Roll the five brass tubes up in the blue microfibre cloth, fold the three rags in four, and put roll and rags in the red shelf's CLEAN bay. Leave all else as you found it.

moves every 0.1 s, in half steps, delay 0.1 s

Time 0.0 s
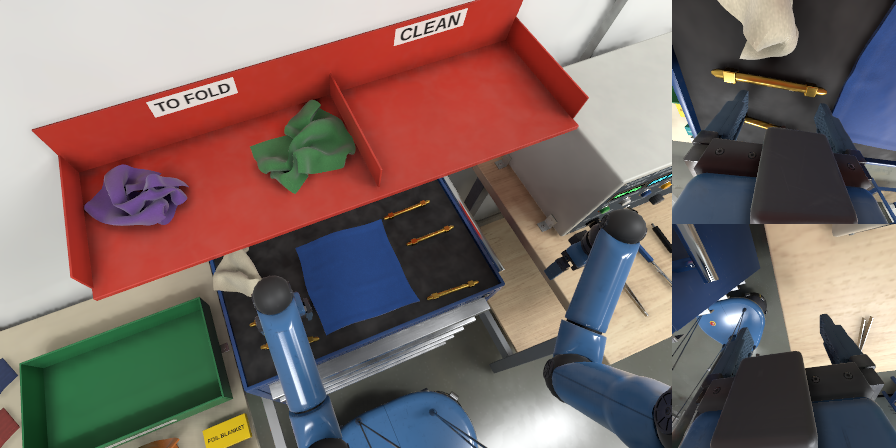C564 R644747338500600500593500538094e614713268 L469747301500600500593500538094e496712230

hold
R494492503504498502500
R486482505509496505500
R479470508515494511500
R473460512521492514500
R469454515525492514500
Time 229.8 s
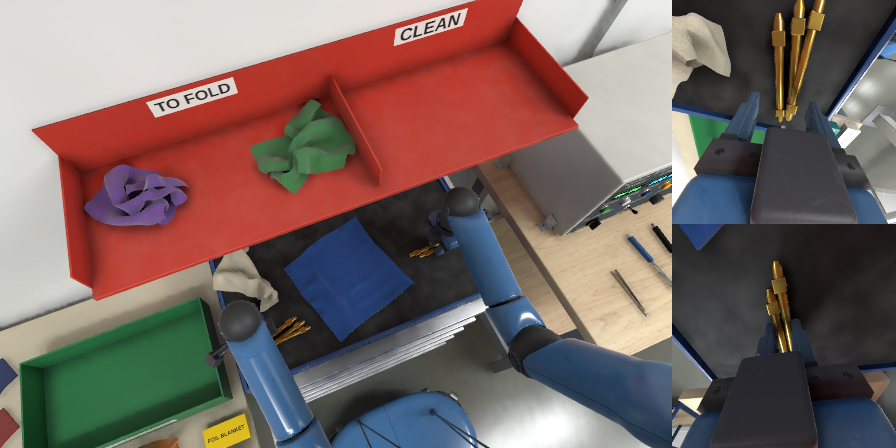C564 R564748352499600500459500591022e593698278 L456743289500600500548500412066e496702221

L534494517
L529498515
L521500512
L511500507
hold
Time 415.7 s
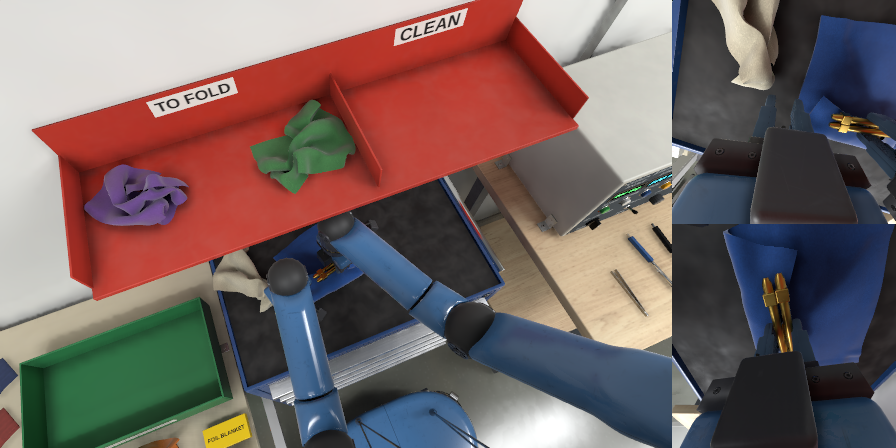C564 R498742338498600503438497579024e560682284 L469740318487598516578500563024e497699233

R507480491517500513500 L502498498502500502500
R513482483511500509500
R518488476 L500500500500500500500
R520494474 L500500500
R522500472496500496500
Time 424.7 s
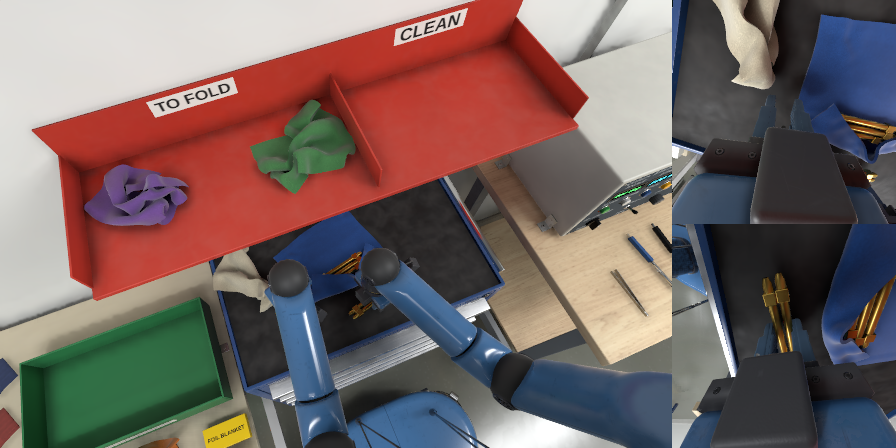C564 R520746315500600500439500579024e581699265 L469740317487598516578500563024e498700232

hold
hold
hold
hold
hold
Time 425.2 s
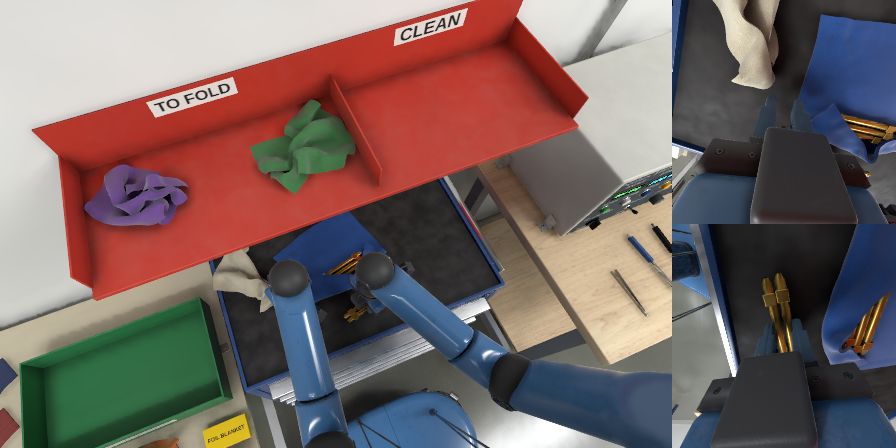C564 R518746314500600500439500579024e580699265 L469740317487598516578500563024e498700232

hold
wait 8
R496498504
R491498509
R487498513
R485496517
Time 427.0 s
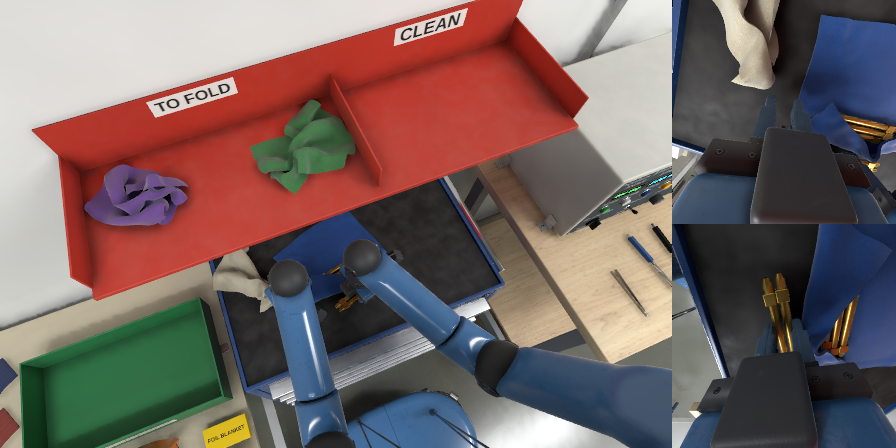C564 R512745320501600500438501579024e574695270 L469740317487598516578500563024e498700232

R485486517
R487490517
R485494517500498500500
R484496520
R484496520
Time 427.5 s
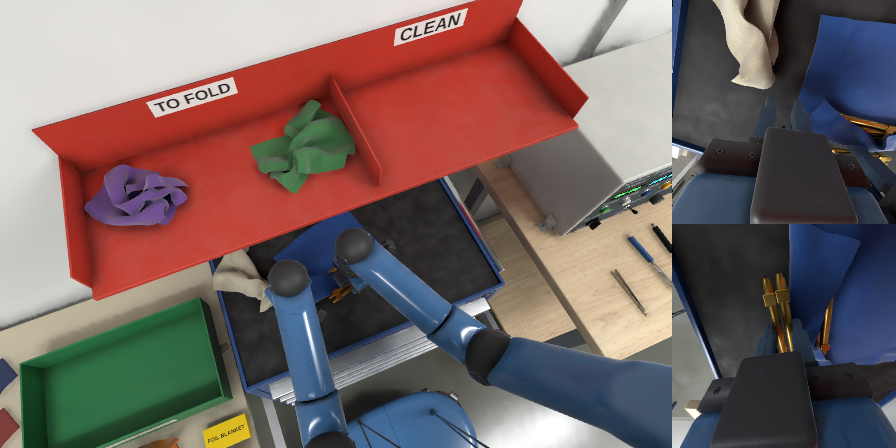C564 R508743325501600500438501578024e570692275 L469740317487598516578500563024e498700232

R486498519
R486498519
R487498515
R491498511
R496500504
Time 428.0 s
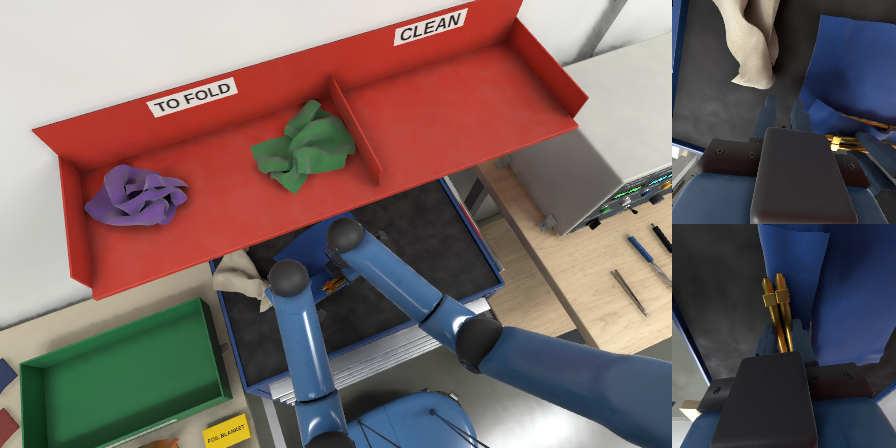C564 R504742330501600500438501578024e565688279 L469740317487598516578500563024e498700232

hold
R500498500
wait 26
R498500502500502500500
R496500504
R495498509500502502500
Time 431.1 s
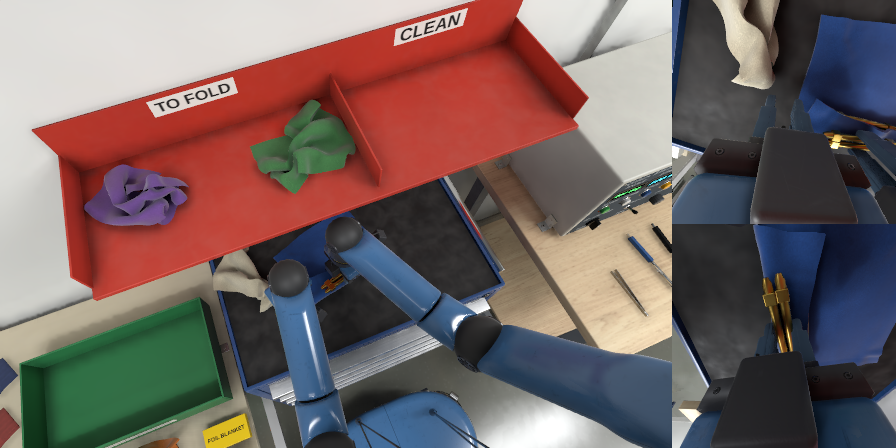C564 R503742331501600500438501579024e564687280 L469740317487598516578500563024e498700232

R493498511500504502500
R493500511
R495502509500502500500
R494502505
hold
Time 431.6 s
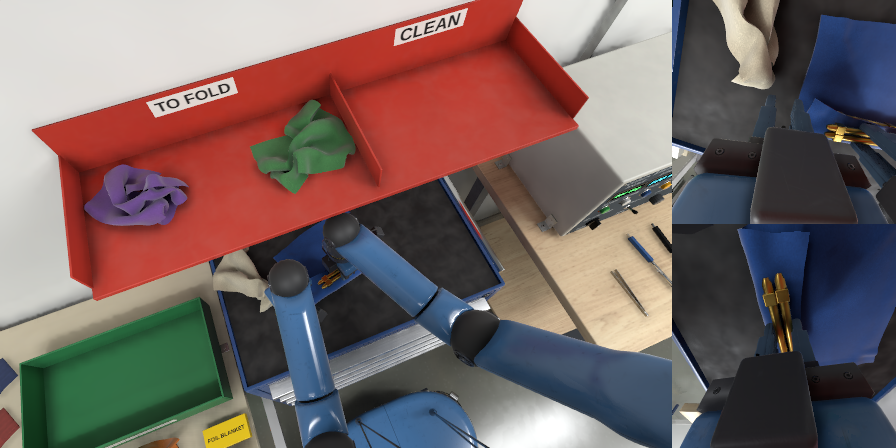C564 R502743334500600500440500580024e563685282 L469740317487598516578500563024e498700232

R500500500
hold
hold
R500500500500500500514
hold
hold
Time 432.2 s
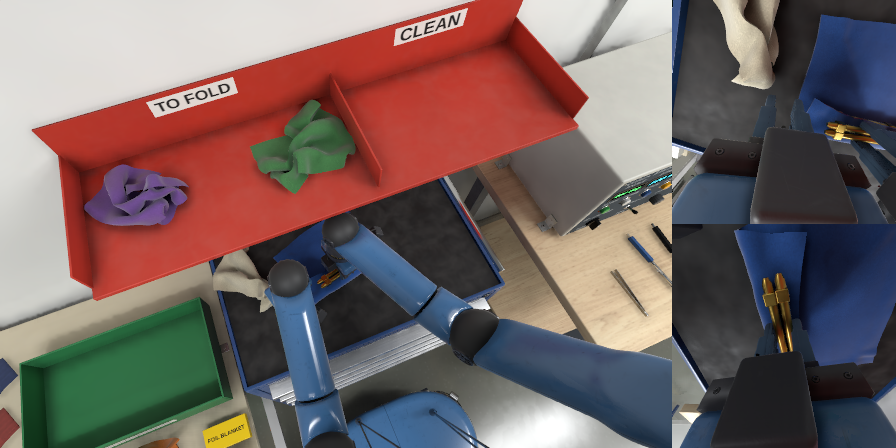C564 R501743334500600500440500580025e562685282 L469740317487598516578500563024e498700232

hold
hold
hold
R502492502504500504500 L501498506500500500505
R504484504509500505500 L499498516502500502500
R515480513511504509500 L496496526504498504500
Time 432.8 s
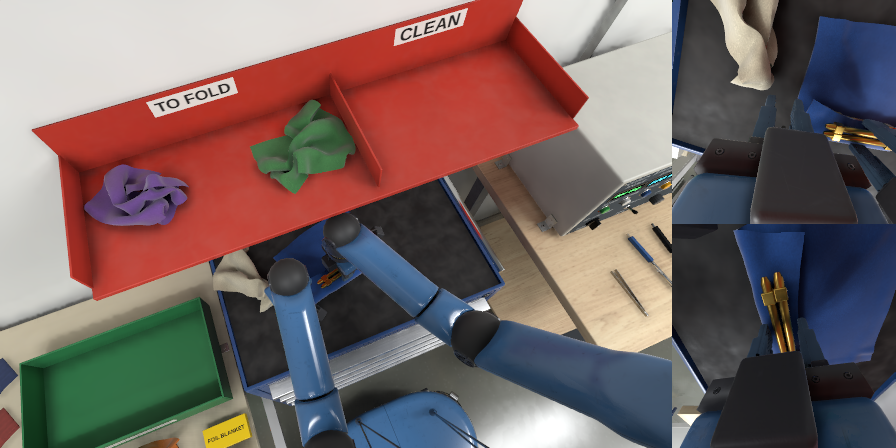C564 R501742334498600502440497580038e563685282 L469740318486598516578500563024e498699233

R528480526513508513500 L493496533506498503500
R537484535513514513500 L491496535506498503505
R538490539513520513500 L491496533507498505505
R527494538509524511500 L494498527507498505505
R515498535503526510500 L496498518504500504497
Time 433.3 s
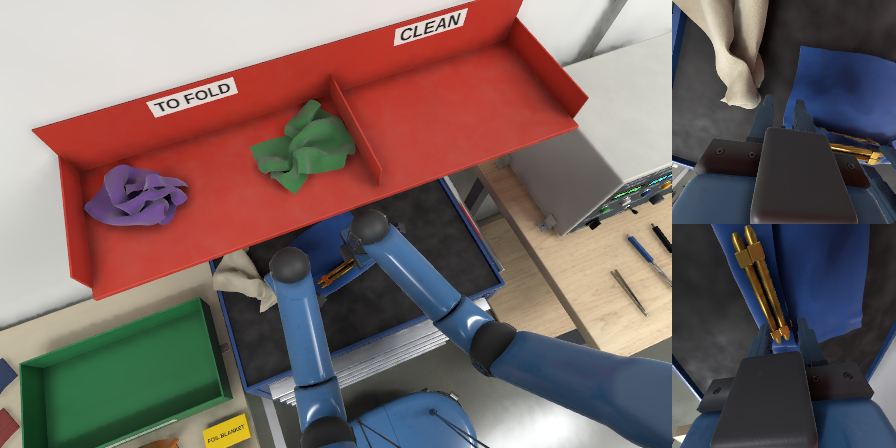C564 R510738342488598515452481586038e572692278 L467740327482596521577500564029e497698238

R509498531501528512500 L495498514
R507498530503530512500 L497498512502500502500
R507498530503530512500 L497498512
R509498531501530512500 L497498514504500502500
R509500531501528510500 L497498514504500504500
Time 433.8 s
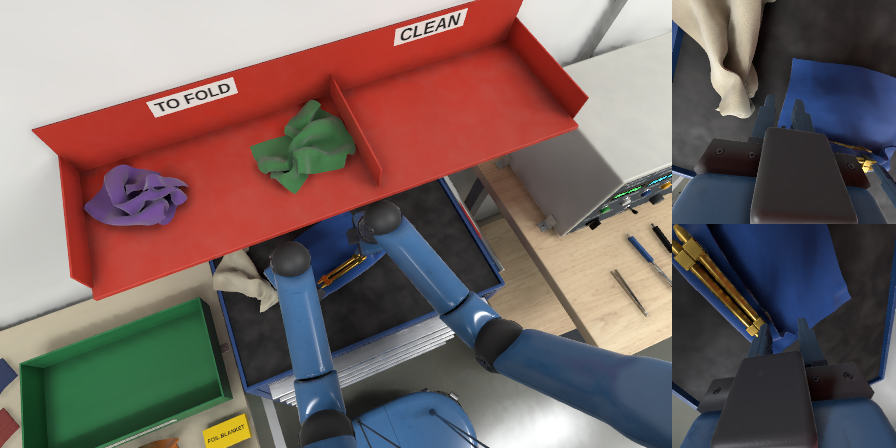C564 R512737351482596521481476595038e575692280 L466739331480595524577500564026e496696241

R509500531503528510500 L499500512
R507498530503530512500 L499500512502500502500
R502498528501530512500 L497498514504500502500
R496500526499528512500 L497498514
R488500523497528512500 L499498514502500502500
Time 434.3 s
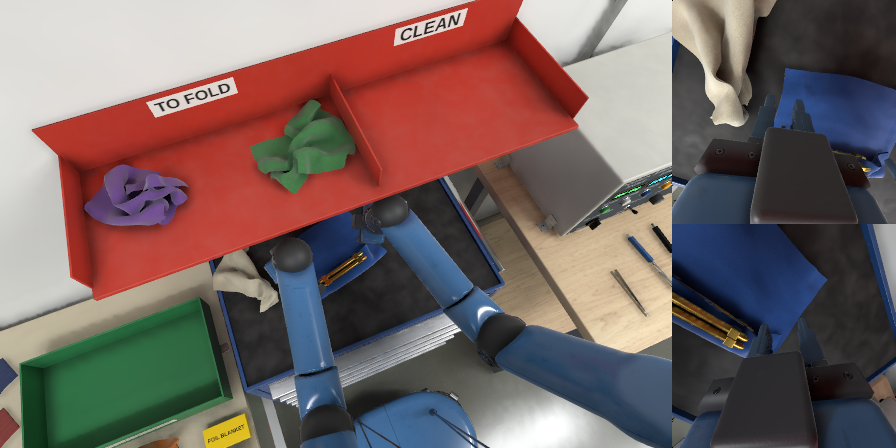C564 R513737360479594527511475596038e576692282 L465739335478594526576500564026e496696243

R484502522495528512500 L499498514
R484502522495528512500 L497500514502498502500
R484502524495528512500 L497500514502498502500
R484502522495528512500 L499498514502500502500
R484500522495528514500 L499498514502500504500
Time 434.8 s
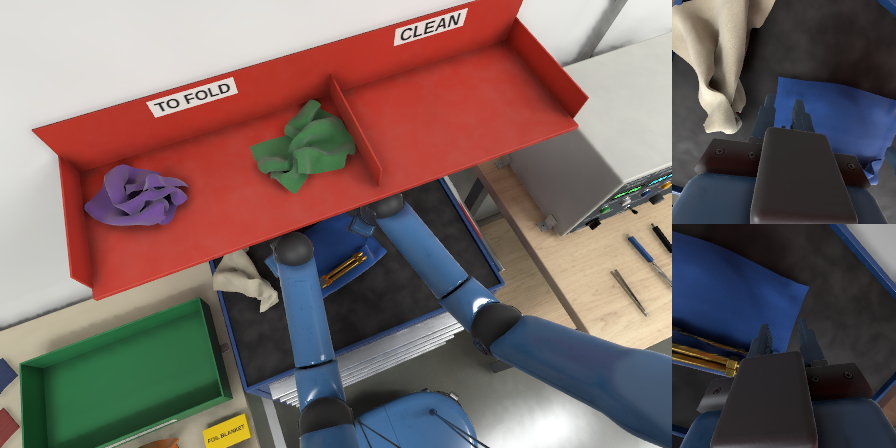C564 R509738366475592529539482590038e573688286 L465739339476593528576500565026e496694245

R484500522495528514500 L497498512
R484500522495528512500 L499498512502500502500
R484502522495528512500 L499500514504500502500
R484502522495528512500 L497500516
R486500521497526512500 L497498514502498502500
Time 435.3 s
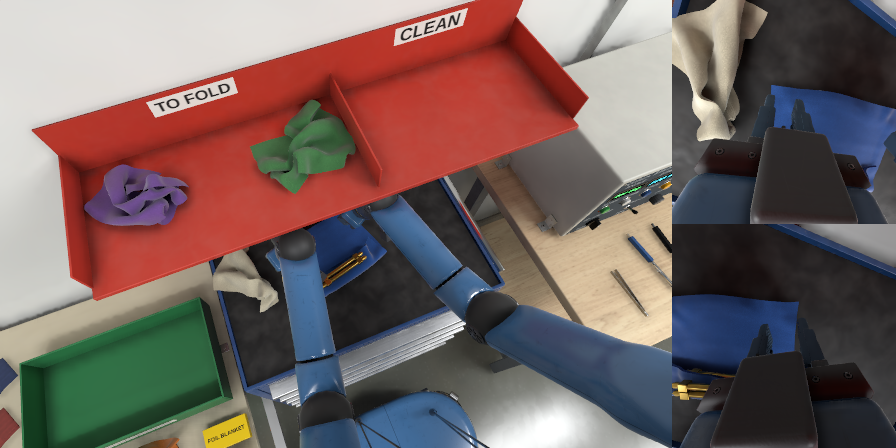C564 R504739373472590532564493577038e570685290 L464739343474592530576500565026e496693248

R488500519497522510500 L499498510
R491500513497516508500 L501498508
R497498506498508504500
hold
hold
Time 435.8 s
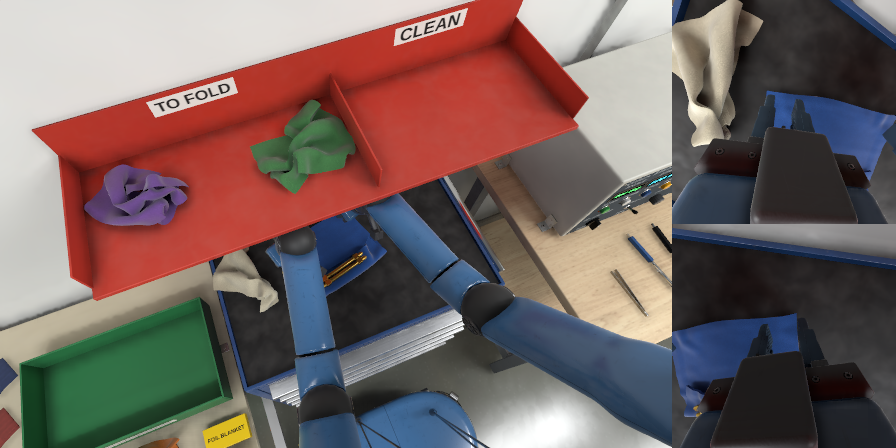C564 R502739376470589534575500566038e568682293 L464739346473592530575500566026e496692250

R500500498
hold
L500500500
R496502502500500500488 L498504502
R493508507 L497510506
R487516509 L495516509
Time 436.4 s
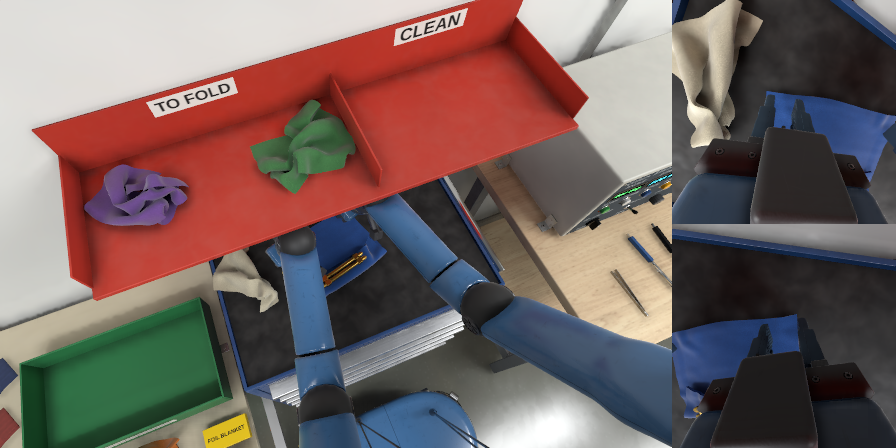C564 R501739377470589534575500566038e568681294 L464740346473591530575500566026e496692250

R481522514 L491520513502500500500
R481522516 L491524513
R487520511502502502500 L495522509
R492518505 L496518504
R498512500500500500500 L498512502
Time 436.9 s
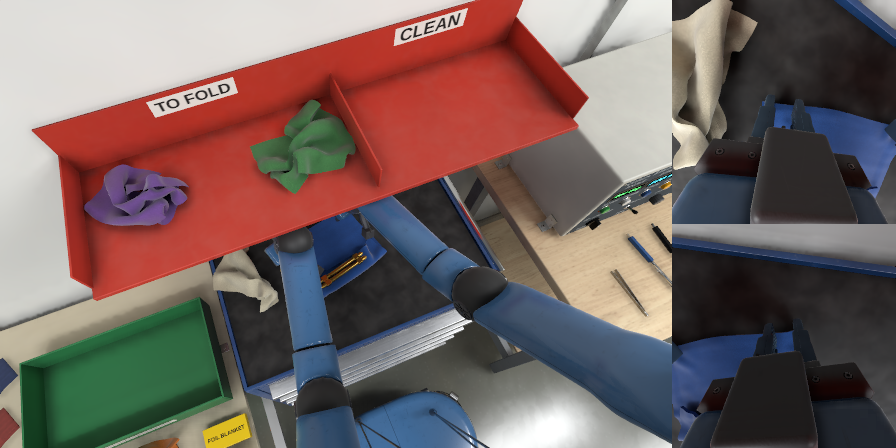C564 R497745380470589535576500565026e563675298 L462746349474591531575500566026e495690253

R500504500 L500506500
R502502500
hold
hold
hold
hold
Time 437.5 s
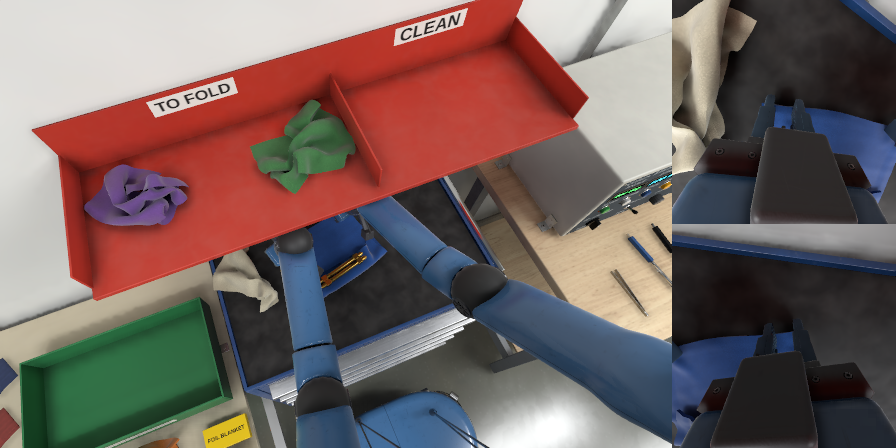C564 R497747380470589535576500565026e563673299 L462747349473591531575499566026e494690253

hold
R500502500 L500502500
R498504500 L500504500
R498506502 L498504502
R498508502 L498506502
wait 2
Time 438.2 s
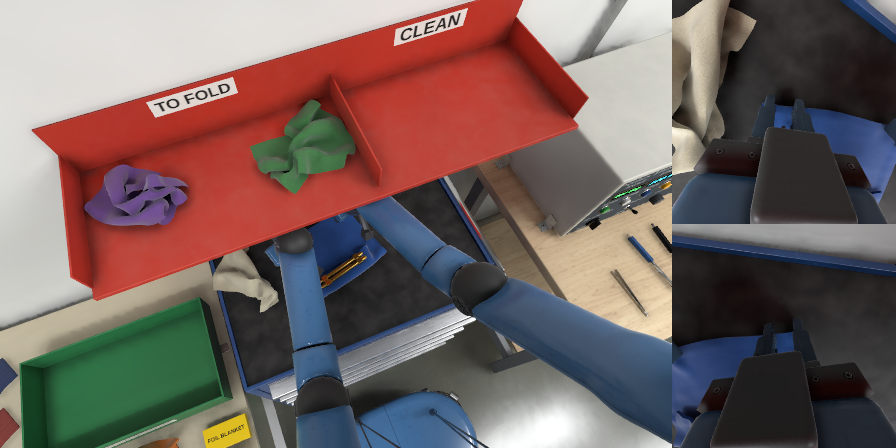C564 R497747380470589535576500565026e562672300 L462747349473591531575499566026e494689254

R498508502500500500497 L500506502500500500497
R496508500 L500506504
R496510498 L503506506
R494510497 L503508506498500500497
R494510497 L503508506
R496510496498500498497 L505508506500500500497
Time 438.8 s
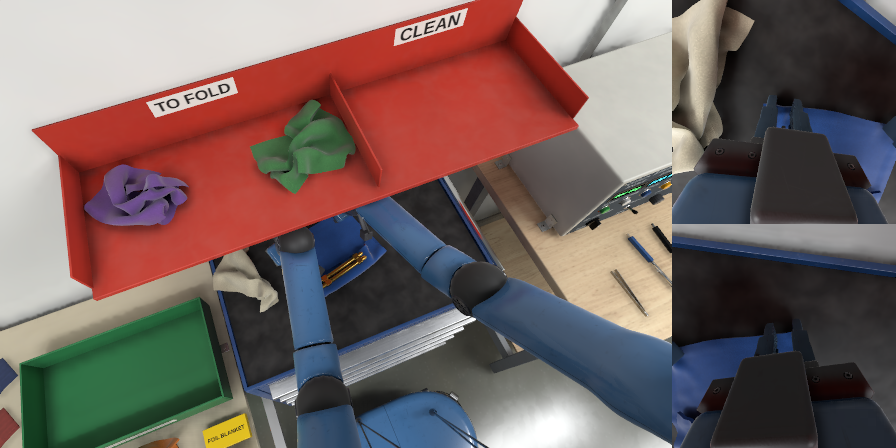C564 R496747380470589535576500565023e561672300 L462747350473591531575500566021e495689254

R496510496 L505508508
R496512496498500500497 L505508508500500498497
R493512495 L505508508
R496512496500500498497 L503510506500500500497
hold
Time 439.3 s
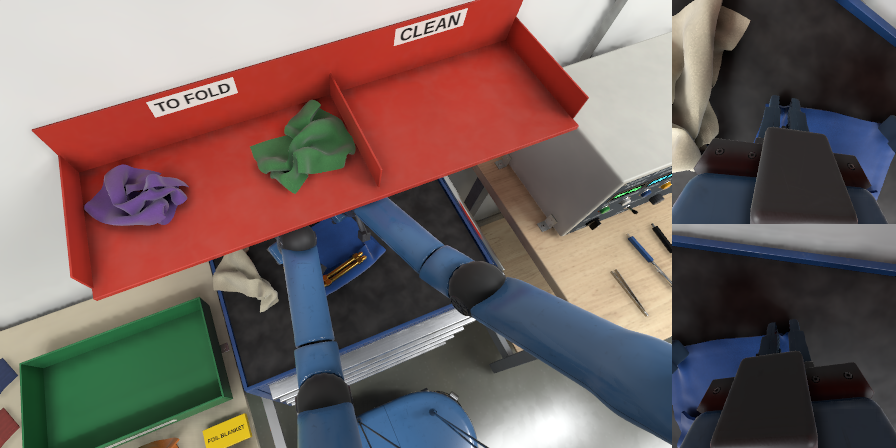C564 R495747379470589535576500565017e561671300 L463747351473591531575500566015e495688255

R500512500498500500497 L500508502500500498497
hold
R502512500498500498497 L500510502498500500497
hold
R502512500498500500497
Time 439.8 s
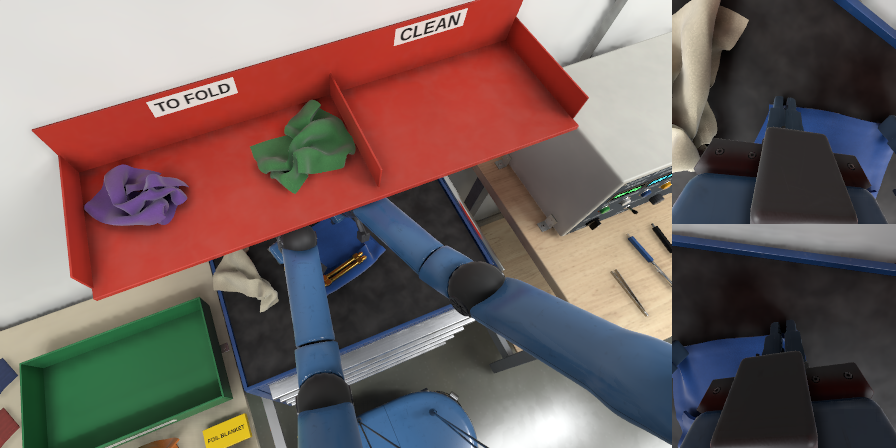C564 R494747379470589535576500565009e560671300 L463747351473591531575500566004e495688255

hold
R502512500500500498500
hold
hold
R504500498498500500504 L502496500500500500504
